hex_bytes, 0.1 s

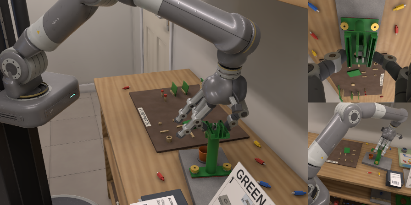R 173 471 779, -4 98 22, -100 -2 -10, 44, tips 0 -35 175, 30 106 172, 0 33 177, -30 102 173. Camera 675, 0 46 89, 100 0 0

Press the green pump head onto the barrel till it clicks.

80380080E800800800CE7800800800800800800800800800800800800
